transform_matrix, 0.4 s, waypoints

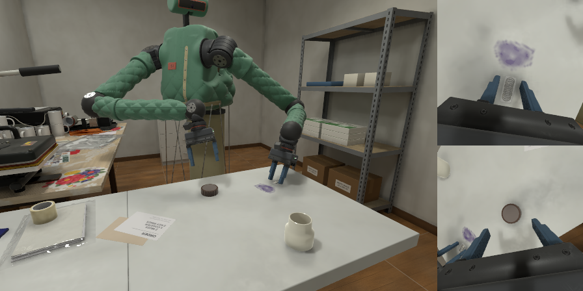R 526 377 846, 25 33 -91, 35 -91 -23, 89. L 362 623 748, 34 -18 -92, -45 -89 0, 43. Camera 1238 801 1134, -86 -44 -26, -45 89 -2
right matrix: 0.902 0.355 0.246 0.526 0.268 -0.907 0.326 0.377 0.338 -0.228 -0.913 0.846; gripper: 0.089
left matrix: 0.826 -0.450 0.340 0.362 -0.414 -0.893 -0.175 0.623 0.383 0.004 -0.924 0.748; gripper: 0.043

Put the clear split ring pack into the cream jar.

right matrix: 0.902 0.355 0.246 0.526 0.268 -0.907 0.326 0.377 0.339 -0.228 -0.913 0.846
left matrix: 0.823 -0.450 0.347 0.363 -0.414 -0.893 -0.175 0.622 0.389 0.000 -0.921 0.745; gripper: 0.006
